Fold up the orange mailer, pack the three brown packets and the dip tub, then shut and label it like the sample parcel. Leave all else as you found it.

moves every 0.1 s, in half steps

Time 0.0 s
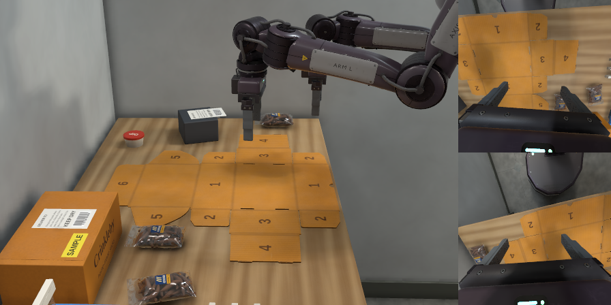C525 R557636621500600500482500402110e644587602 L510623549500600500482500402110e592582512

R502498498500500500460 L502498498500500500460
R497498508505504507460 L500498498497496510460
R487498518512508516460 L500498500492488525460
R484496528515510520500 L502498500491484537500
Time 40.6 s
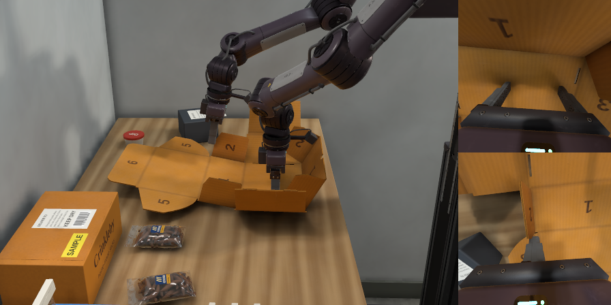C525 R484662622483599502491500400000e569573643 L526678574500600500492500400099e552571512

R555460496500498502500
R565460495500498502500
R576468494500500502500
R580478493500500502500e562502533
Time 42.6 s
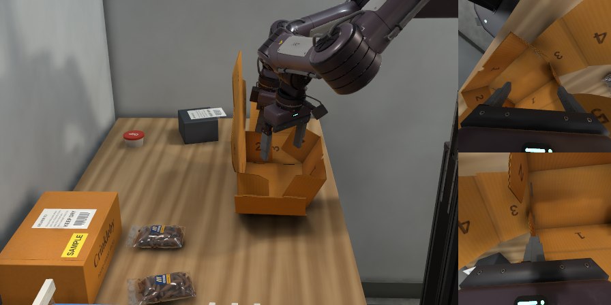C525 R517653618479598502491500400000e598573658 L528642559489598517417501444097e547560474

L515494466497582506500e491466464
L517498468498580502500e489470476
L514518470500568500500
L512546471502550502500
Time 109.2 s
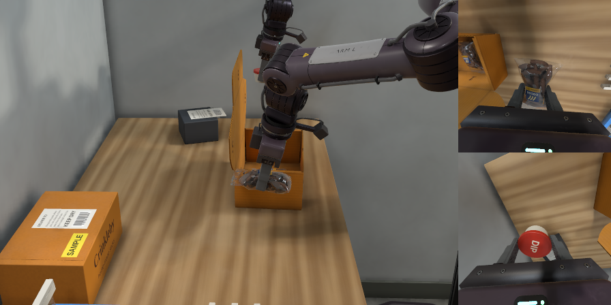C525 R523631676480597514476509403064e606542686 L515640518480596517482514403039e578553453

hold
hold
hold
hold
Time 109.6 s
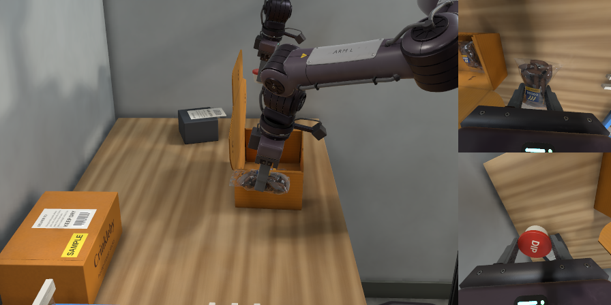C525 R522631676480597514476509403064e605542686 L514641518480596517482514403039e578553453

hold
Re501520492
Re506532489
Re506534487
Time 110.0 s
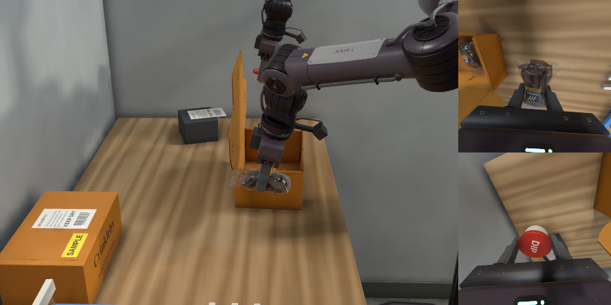C525 R522631676480597513476508403064e607545685 L514641518480596517482514403039e578553453

Re504534484
Re504536482
Re505536480
Re505538478
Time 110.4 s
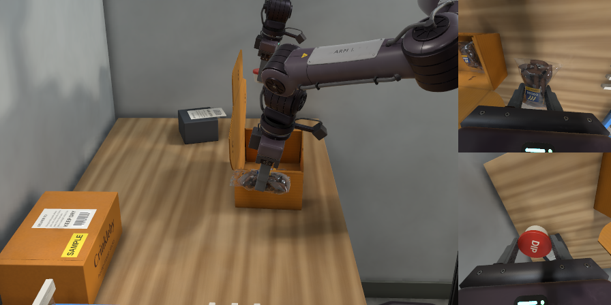C525 R522631676480597513476508403064e609552682 L514641518480596517482514403039e578553453

Re503538476
Re501530480
hold
hold
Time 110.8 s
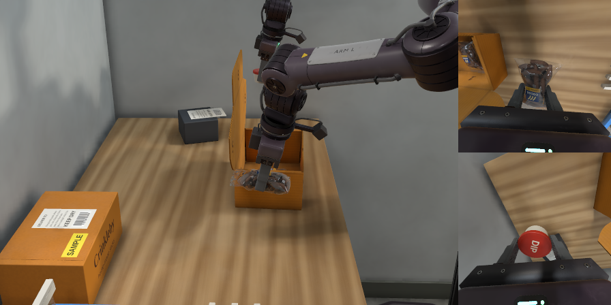C525 R522631676480597513476508403064e610558678 L514641518480596517482514403039e578553453

hold
hold
Le501510504
Le511524510
Le518534515
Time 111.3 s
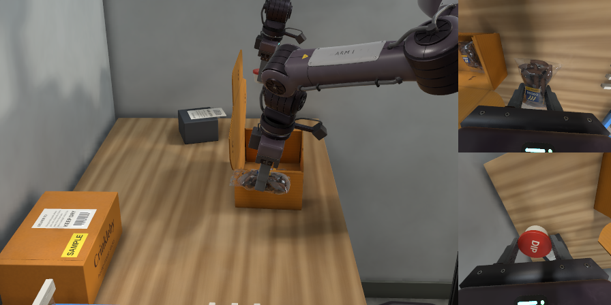C525 R522631676480597514476509403064e610558678 L514641518480596517482514403039e579555454

Le520536517
Le520536519
Le519538521
Le521538523
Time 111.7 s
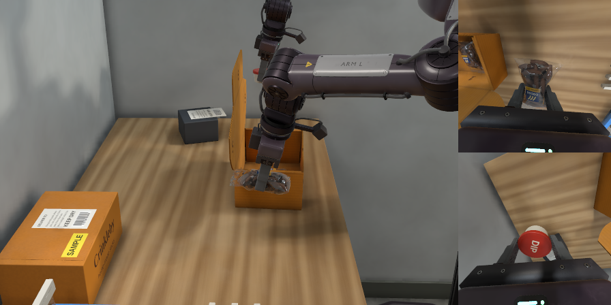C525 R522631676480597514476509403064e610558678 L514641518480596518483514403039e584563457

Le521538525
hold
Le503512510
hold
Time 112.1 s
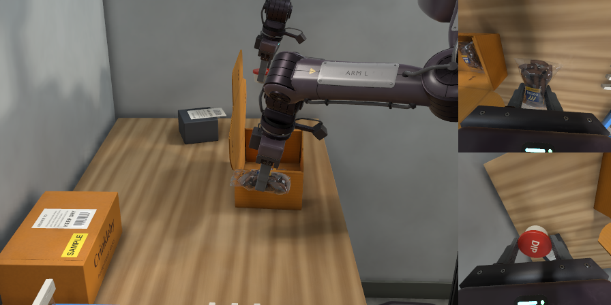C525 R522631676480597514476509403064e610558678 L514641518480596517482514403039e588568460

hold
R513510451489494505500
R524522402480490511500
R528524385478488513500
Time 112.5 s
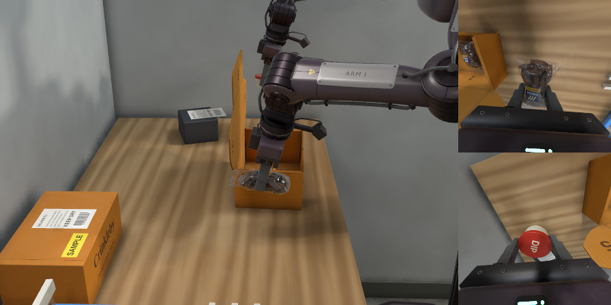C525 R524634666476597505479500402064e614560678 L514641518480596517483514403039e588568460

R526520387480488511500
R520522386482488510500
R516520387486488510500
R511516391493492509500
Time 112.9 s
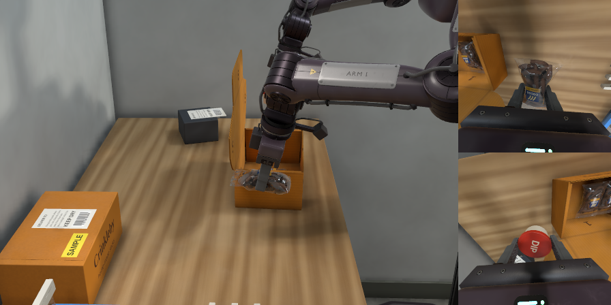C525 R528639641468594490489486402064e621565675 L514641518480596517482514403039e588568460

R509514390499498504500
R503508389506500503500
R497504391508500503500
R496504398
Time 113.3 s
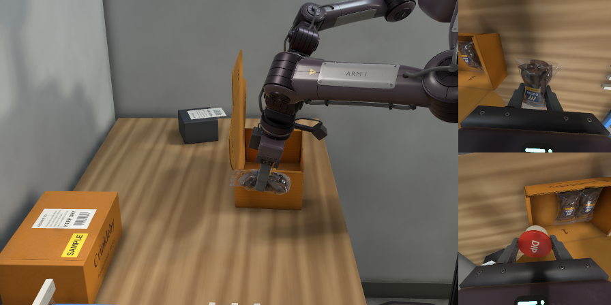C525 R528641617466594493490489401064e617574665 L514641518480596517482514403039e588568460

R496512413506500501500
R499556449522502489500
R500600484538502477500
R501614496535500479500e426506437
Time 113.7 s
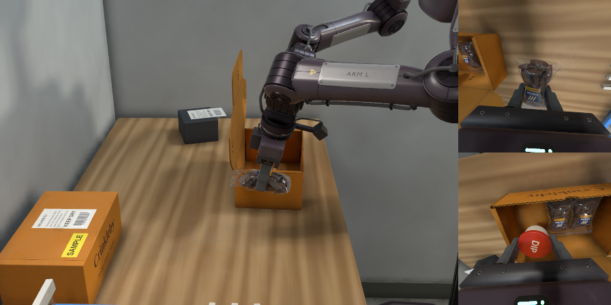C525 R527654604474596508489506401064e606581651 L514641518480596517483514403039e588568460

R502606500522500485500e438496455
R503582505511500493500
R505552505
R506524503
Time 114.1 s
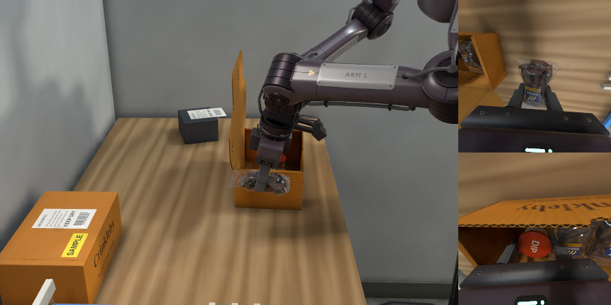C525 R527673604481596519490518402064e597580644 L514641518480596518483514403039e588568460

R504506503500500500509
R502498502500500500500
hold
hold
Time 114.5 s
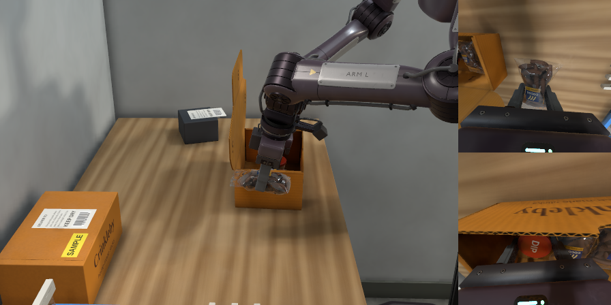C525 R527674604481596519490518402064e597580644 L514641518480596518483514403039e588568460

hold
hold
hold
hold
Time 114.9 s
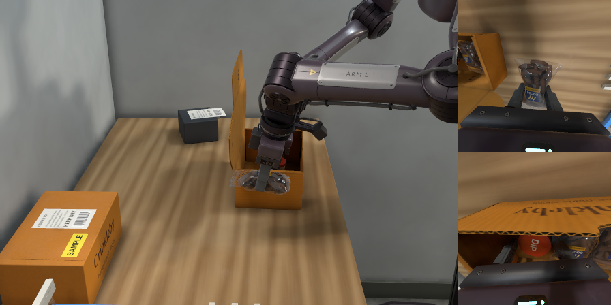C525 R527673604481596519490518402073e597580644 L514641518480596518482514403039e588568460

hold
hold
R502496500
R505474497
R509452495498500502500 L505498509499500504500
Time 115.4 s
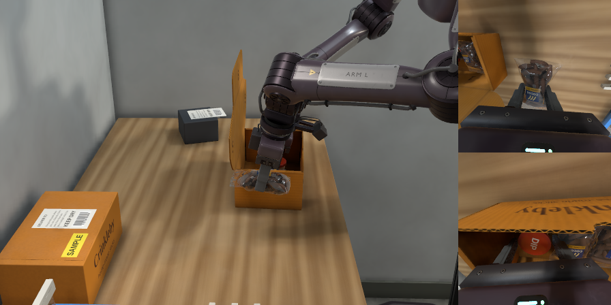C525 R527671604481596519490518402073e598580645 L514641518480596518483514403039e588568460

R509436493491500507500 L508498542495502522500
R507426495482500510500 L515496579490502539500
R500418500471500516500 L520494602492500539500
R494414503462500523497e547478567 L520494614496498532500
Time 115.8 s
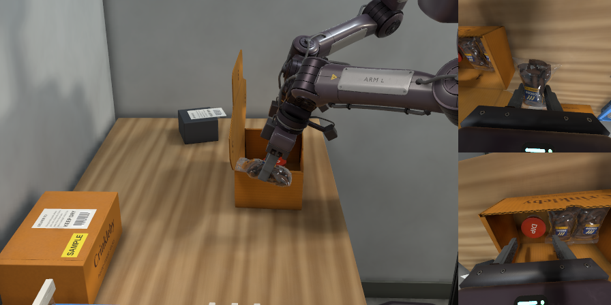C525 R528655602473596506489504401073e607580652 L517641532460591514480506402039e594571460

R494430529468488510500e524472558 L517496611497496518500
R496456568480472485500e489476533 L513500607502496500500
R499472593488462474500 L509504606504492486500
R500472601488458482500 L511506609508488475500
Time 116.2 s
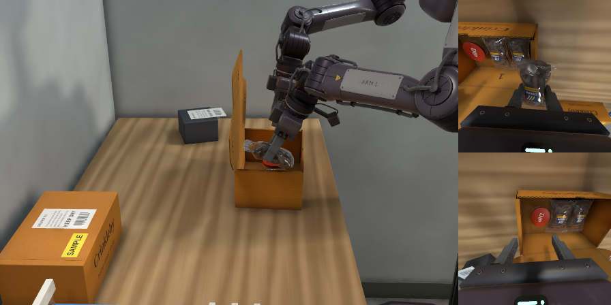C525 R527644615478596485506486401070e608574663 L520641556457590512484505401039e590580476

R499466605488456500497 L515504611508488475500
R497464609487454520500 L515502605
R485464605490450541497 L509518580501500492500
R463460594494446560500 L503562535503502480500e477498559
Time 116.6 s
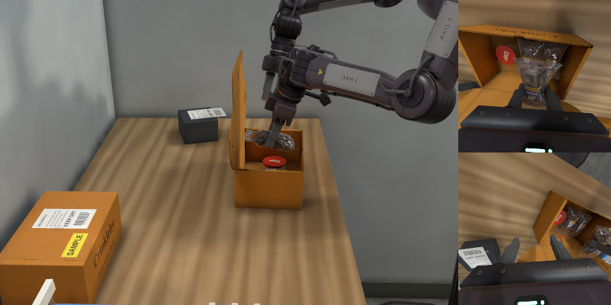C525 R525637639474591469543482412064e616563676 L522644579469594513490510401039e588586498

R437462572496446558497 L501590504503502476500
R419470541497454538500 L501590494502502486500
R427480516499468518497 L499576494
R464490501501484506500 L499552496
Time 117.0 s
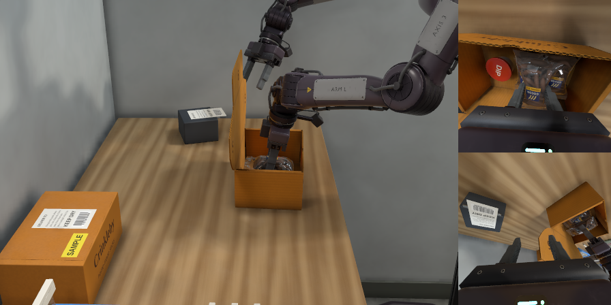C525 R510630651461580454573497432058e610559678 L522663580480597514490512401039e585585505

R496494497500496502497 L503528496500500500500
R510496499 L506508499
R508496499500502500497 L506500499500500500529
R502498498
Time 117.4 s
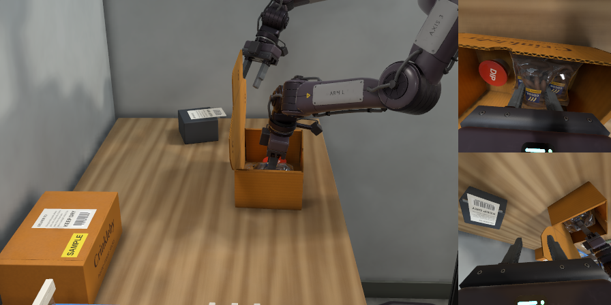C525 R510630651461579454574498433052e610559678 L522667580481597514490512401039e584584506

R498500498502500500500
hold
hold
hold
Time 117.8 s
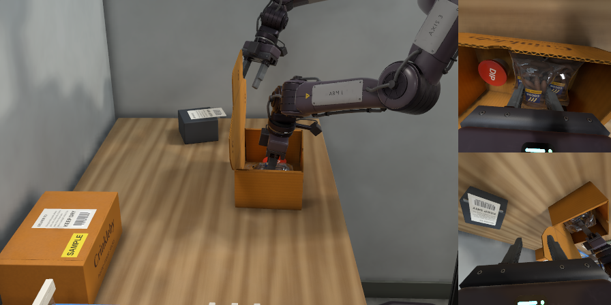C525 R509630651461580454574498433052e609559678 L522667580481597514490512401047e584584506

hold
hold
hold
hold
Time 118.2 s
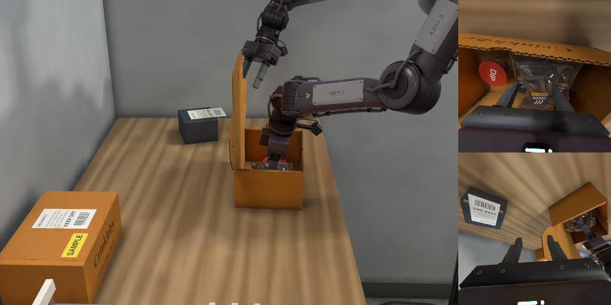C525 R509630651461580454574498433052e610559678 L522667580481597514490512401068e584584506

R503498496
hold
hold
hold
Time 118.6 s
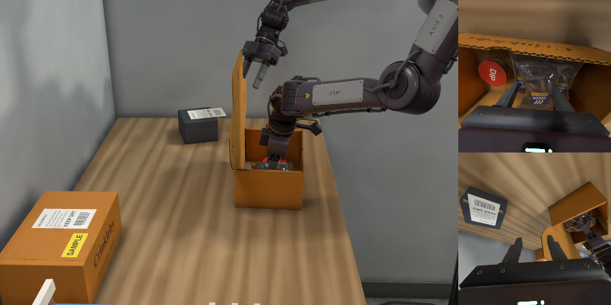C525 R509630651461580454574498433052e610559678 L522667580481597514490512401068e584584506

L505486497
L509458493
L507428495501500508500
L499408504499498522500
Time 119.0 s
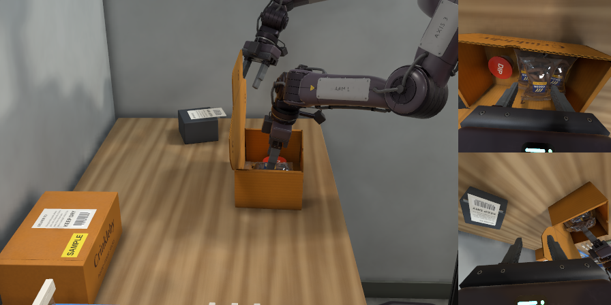C525 R509630651461580454574498433052e610559678 L523656579476596514490512401068e587585502

L492412487507508525497e500492441
L486438439522536515500e517490409
L484462397529556506500e525482392
R501496494500500500500 L485468381527556508500
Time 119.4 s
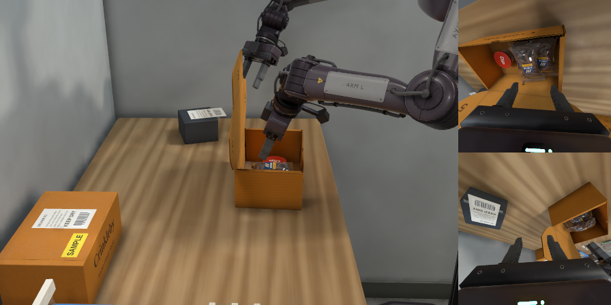C525 R509630651461580454574498433052e610559678 L519643565472589536461524411065e590583484

L483466378518550515496
L481466378507544521500
L472466381498538526497
L459466387487534533500
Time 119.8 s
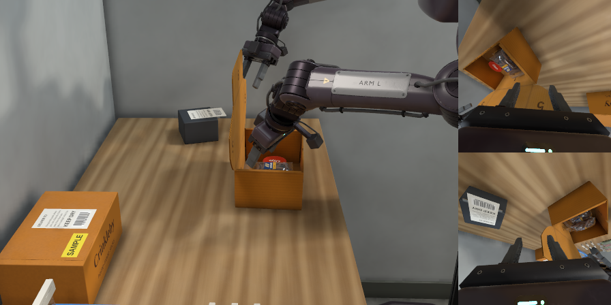C525 R509630650461580454574498433052e609559678 L513635538471583548431517430060e594572462

L440468409485536532497
L416474450495540523500
L422480483502532514497
L460490498501516506500
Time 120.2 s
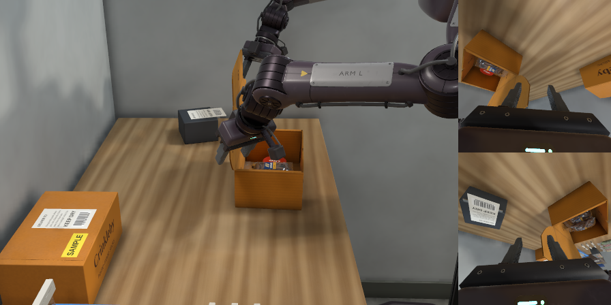C525 R509630650461580454574498433052e609559678 L497630529471580553414502449054e585566459

L494496499500504502497
hold
hold
hold
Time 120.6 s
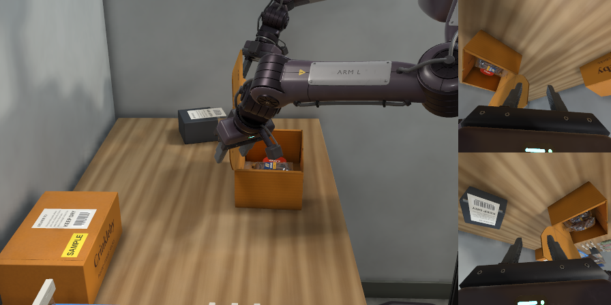C525 R510630651461580454574498433052e610559678 L498630529471580553414502450051e585566459

hold
R500500500 L498502500
hold
hold
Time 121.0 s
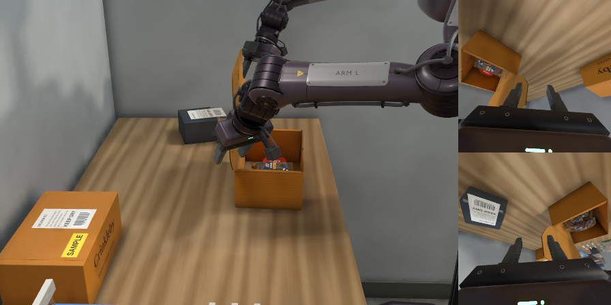C525 R509630651461580454574498433052e609559678 L497630529471580553414502450051e584566459

hold
hold
hold
Le500514516
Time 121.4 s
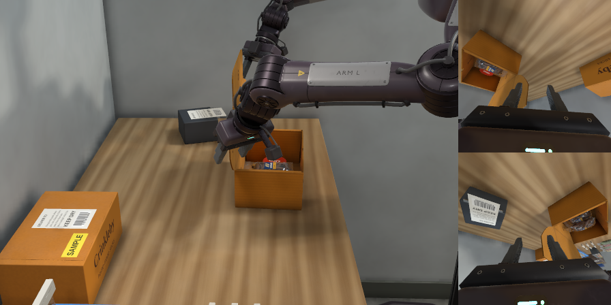C525 R509630651461580454574498433052e610559678 L497630529471580553414502450051e584566459

Le508530529
Le511536538
Le509536540
R504498499 Le506534541
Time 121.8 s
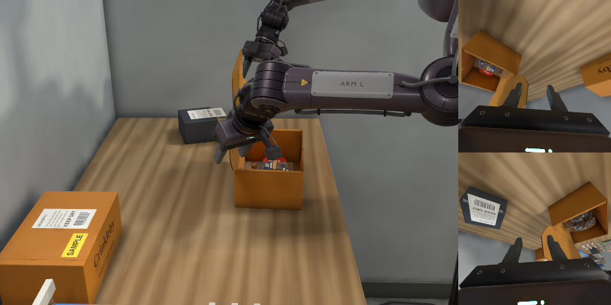C525 R509630651461580454574498433052e610559678 L497630529471580553414502450051e588573466

Le506532545
Le504526541
hold
hold
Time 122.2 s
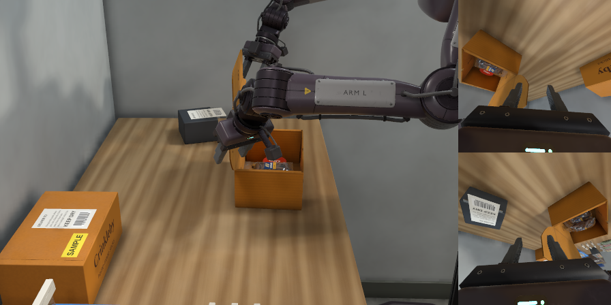C525 R510630651461580454574498433052e610559678 L497630529471580553414502450051e590578473

hold
R505500466500498500490 L508500529500502500491
R507502434500496500500 L516500557500506500500
R518500430500492500500 L528498560500510500500
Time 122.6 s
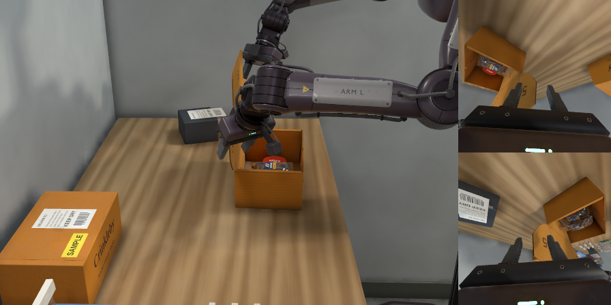C525 R510630642462580453576498435052e610560677 L499630537472580554412502452051e589579475

R526498443500488500500 L534498547500510500500
R521498469 L526498528500508500500
R510496489500498500465 L513498510502504500466
L502498500
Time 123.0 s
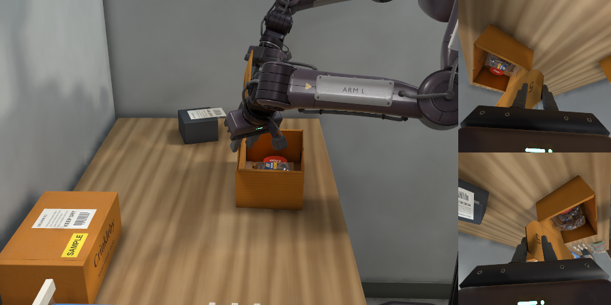C525 R513630636464580452579498438020e611561676 L504630542475580555410502456021e591580477

hold
hold
R499502504500502500497
hold
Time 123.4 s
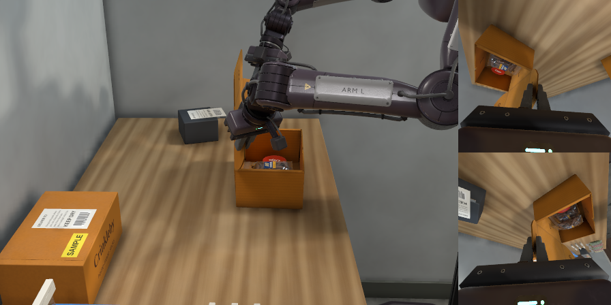C525 R514630635465579450580497440006e611561676 L504630543476579556410502458008e590580477

R501502506 L501500494498496500497
R506502503502508500500 L507500495498492500500
L507500495
hold
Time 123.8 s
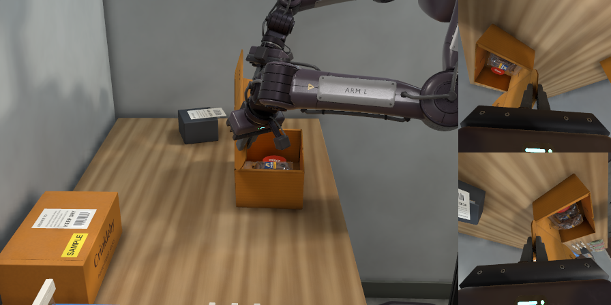C525 R515630635464579450579497438005e612561677 L505630543475579555410503455007e592581477

hold
R499500508504506501503 L497500492498496502504
hold
R501500506
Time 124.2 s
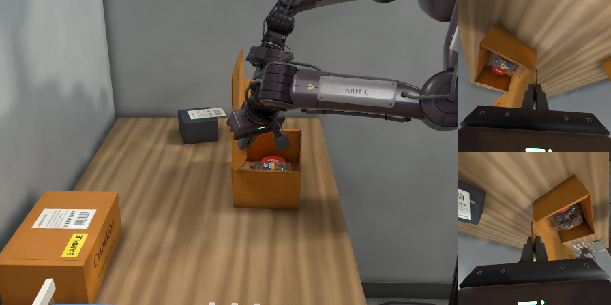C525 R514630635464579451578497437007e612561676 L505630543474579555411502455007e592581477

hold
L501498494500496500497
hold
R502498498500500500500 L502498498500500500500
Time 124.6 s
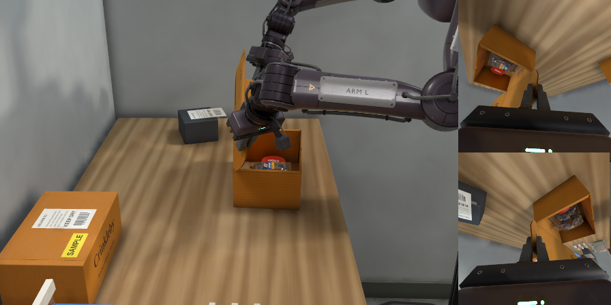C525 R514630635463579452578497437008e613561677 L505630543474579555411502454008e592581477

L502498498500500500507
hold
hold
hold
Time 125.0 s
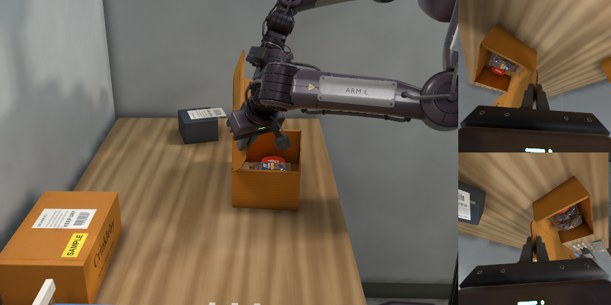C525 R514630635464579451578497438007e612561677 L505630543474579555411502455006e592581477

hold
hold
R512500498502512502500 L514498502500488502500
R523500493504526503500 L525498506498476502500
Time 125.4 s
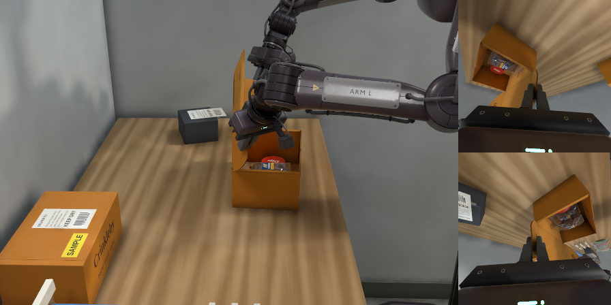C525 R516630634461579454574498433007e615561677 L506631543471580553414502450006e594581476

R534500485504544501500 L537496511498458502500
R536498477502560500500 L538494519498440502500
R530496472502564500500 L533494523500436500500
R525496469502562500500 L529496524500438500500
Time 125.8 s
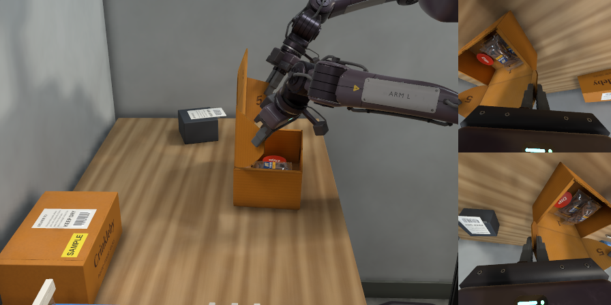C525 R522630629445580476539499408007e629563677 L513630547452580535442501418006e611585478

R517498468502558500500 L522498527498442502500e508494483
R513498467502554500500 L518498529498444502500e455482463
R509498465502554500500 L516496527500446502500e417480474
R507498463502548500500 L514498528500452500500e405484501
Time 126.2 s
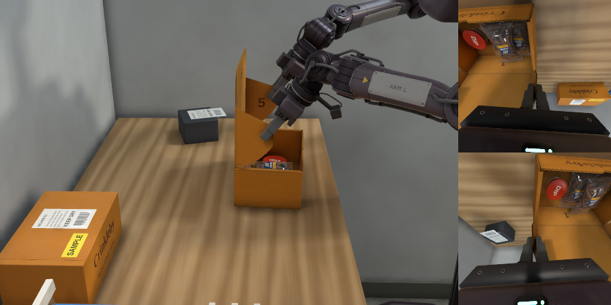C525 R524630622440580501498500400006e633571669 L518630554442580512480500402005e605583474

R508498461502538500495 L514498532500460500495e404488523
R508498473500524500500 L511496526500474502500e434492525
R506498489 Le474498514
hold
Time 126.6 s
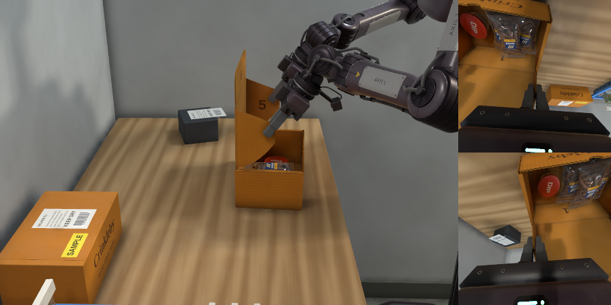C525 R525630617442581510484500401003e630574666 L519629558440580502495499400003e590581478

hold
hold
L502500498
R505504497501502508500 L508506499501498508500
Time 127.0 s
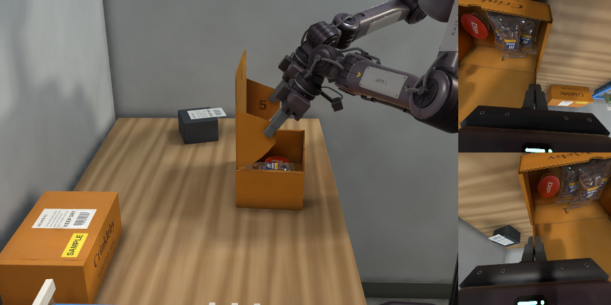C525 R525630617441580510484500401002e630574666 L519630558439579503495500400002e591581478

R513510496503502521500 L516512498501498518500
R521518497502498527500 L523520497502500527500e460480494
R527524498503498533500 L525524497504500531500e480498515
R529528498503500535500 L527530498503500535500
